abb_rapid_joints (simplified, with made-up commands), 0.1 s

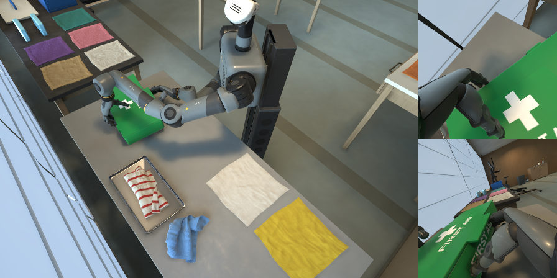R joints -4 15 -51 112 -61 -78 141, 497 -70 71, 82 26 -51, 37 -92 12, 96, tips 17 -11 122, 29 105 124, 6 105 125, -18 105 121. L joints 66 20 -46 61 56 -98 69, 659 46 95, -49 -25 -83, -75 -37 55, 96, tips 17 13 122, 28 -97 125, 6 -106 124, -18 -107 121. Torso joints 631. Base. Camera 293 1003 1106, -7 -60 -80, -100 7 3
T_ROB_R: MoveAbsJ [-4.0,14.8,-51.2,112.5,-61.4,-78.0,140.9], v10, fine, tool0;
T_ROB_R: g_MoveTo 96.0;
T_ROB_R: Set_thumb [17.2,-11.4,122.4];
T_ROB_R: Set_index [29.0,105.1,123.8];
T_ROB_R: Set_middle [5.6,104.9,124.9];
T_ROB_R: Set_ring [-17.8,104.8,120.9];
T_ROB_L: MoveAbsJ [66.4,20.0,-45.5,61.1,55.8,-97.8,69.4], v10, fine, tool0;
T_ROB_L: g_MoveTo 96.0;
T_ROB_L: Set_thumb [17.2,13.0,121.6];
T_ROB_L: Set_index [28.2,-97.4,125.4];
T_ROB_L: Set_middle [5.6,-106.5,124.3];
T_ROB_L: Set_ring [-18.0,-106.7,121.2];
Set_torso [631.2];
Set_base [0.0,0.0,0.0];

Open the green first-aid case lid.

T_ROB_R: MoveAbsJ [-3.1,14.7,-51.4,111.8,-62.8,-78.6,140.0], v50, fine, tool0;
T_ROB_R: Set_thumb [17.5,-8.4,123.4];
T_ROB_R: Set_index [28.8,106.1,123.5];
T_ROB_R: Set_middle [5.6,105.7,124.9];
T_ROB_R: Set_ring [-18.0,104.6,120.7];
T_ROB_L: MoveAbsJ [66.8,19.7,-45.2,59.8,56.6,-98.0,68.4], v60, fine, tool0;
T_ROB_L: Set_thumb [17.0,13.1,121.6];
T_ROB_L: Set_index [27.2,-91.7,126.5];
T_ROB_L: Set_middle [5.6,-106.7,124.3];
T_ROB_L: Set_ring [-17.7,-106.4,121.5];
